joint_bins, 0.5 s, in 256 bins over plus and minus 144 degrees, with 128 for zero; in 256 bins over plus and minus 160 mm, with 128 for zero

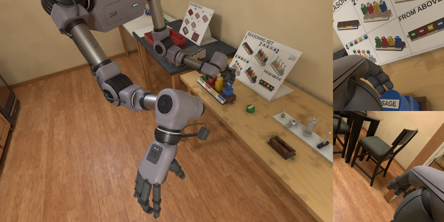R joints 31 5 74 -35 -95 85, 576 -420 323, 13 -4 -99, -2 -100 3, 96, tips 15 -12 123, 26 105 124, 5 106 125, -16 106 122, -40 102 103. L joints -2 2 81 -35 -79 96, 382 386 109, 1 -1 -100, -3 -100 1, 51, tips 15 -14 124, 24 -80 125, 5 -80 125, -11 -40 66, -27 -38 59. Torso joints 779. Base. Camera 778 -589 809, -53 55 -64, 79 60 -13

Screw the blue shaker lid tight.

128 128 128 128 128 128 255 128 128 128 128 128 128 128 128 128 128 128 128 128 128 128 136 128 120 134 114 149 138 128 128 128 128 128 128 128 128 128 128 128 128 128 128 128 128 128 128 128
